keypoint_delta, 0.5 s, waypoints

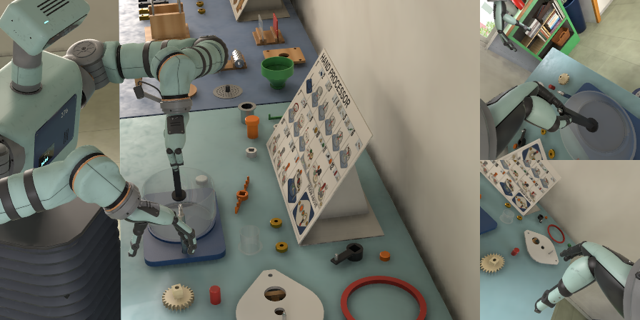R -169 852 1034, 0 100 0, 99 0 12, 81, tips 13 -10 103, 18 89 104, 3 89 105. L -170 891 1360, -2 97 23, -9 -23 97, 3, tips 13 -27 104, 14 -49 105, 5 -38 53. Base. Camera 1082, -2 55 84, 100 4 0

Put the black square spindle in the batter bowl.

R499500499501500502501500502t500500500 L500516500500501496500499504t501490497i501510497m500500500 B500500499
